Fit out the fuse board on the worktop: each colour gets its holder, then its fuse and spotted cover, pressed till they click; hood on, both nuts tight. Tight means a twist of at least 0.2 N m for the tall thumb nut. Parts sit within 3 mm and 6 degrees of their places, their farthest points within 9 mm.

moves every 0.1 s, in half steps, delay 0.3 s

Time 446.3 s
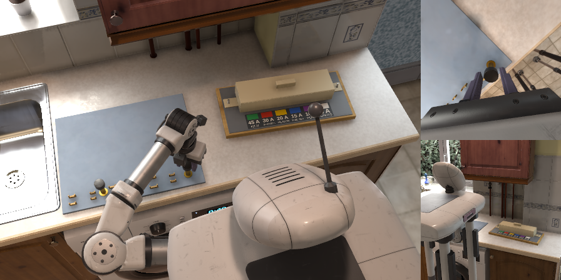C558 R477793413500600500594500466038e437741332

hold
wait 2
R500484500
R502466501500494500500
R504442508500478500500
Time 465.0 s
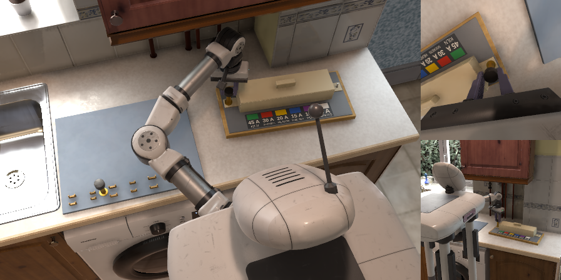C558 R508787477500600500400500508029e457747405

R499498502503452497510
R499498502503406497507
R499498502503388497500
R499498502501386498500
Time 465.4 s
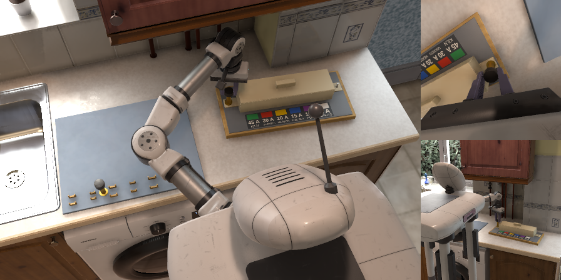C558 R508787477500600500400500495029e457747405

R499500502501386498500
R502500501501386498500
R500500500500388500500
R498500499500388500500
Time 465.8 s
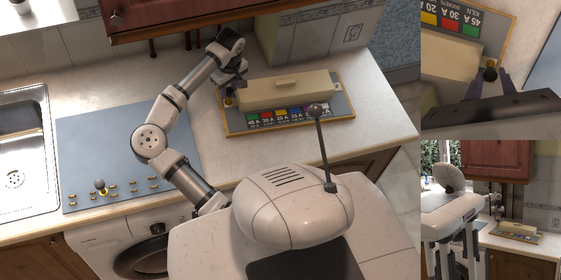C558 R508787477499600501429500430036e457744404

R500500500500388500500
R500500500498390499500
R500500500498390499500
R501500498500388500500
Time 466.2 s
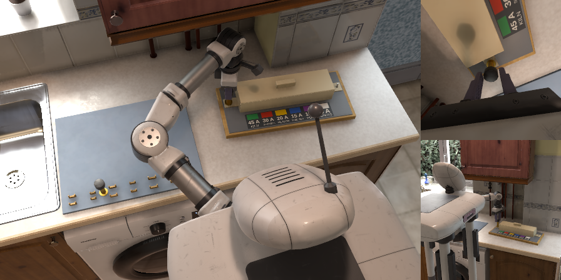C558 R508787477498600501505501400036e458740403

R501500498500388500500
R500500500500388500500
R500500500498388499500
R500500500498388499500e500500500
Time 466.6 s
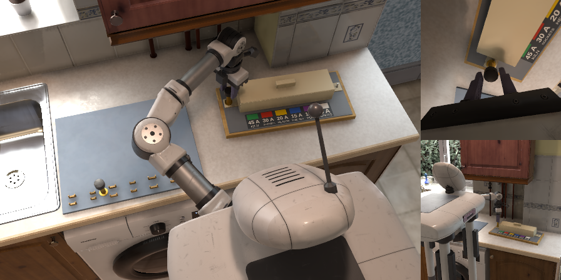C558 R508787477498600500578501437036e459735402

R500500500500390500500e497506501
R500500500500390500500e500500500
R500500500498388499500e498504499
R500500500498388499500e500502500
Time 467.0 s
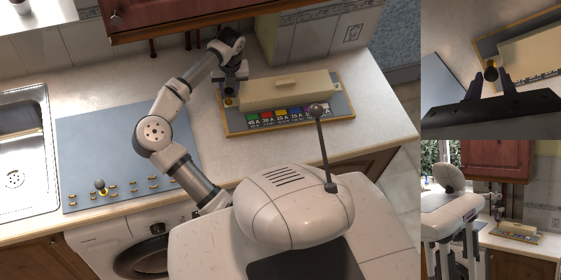C558 R508787477499600499597501526036e460732402

R500500500500388500500e501494498
R500500500499388502500e498502499
R500500500498388499500
R502500501498404499465
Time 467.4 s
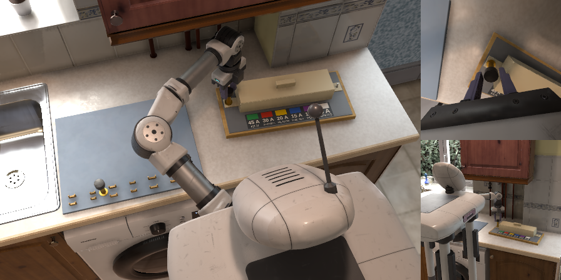C558 R508787477501600498554501584036e460732402

R500500500500482500500
R500498500500566500500
R498500499500604500500
R500500500502610501500e493532508
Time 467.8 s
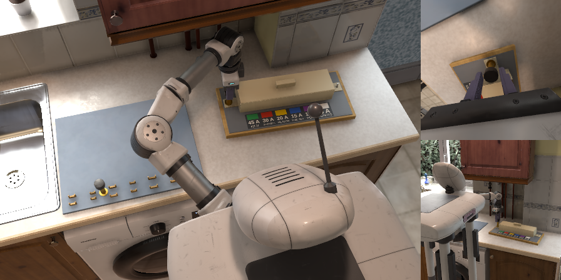C558 R508787477501600499492501600036e460730401

R501500498502612501500
R500500500503612499500
R500500500503612499500
R500500500503612499500
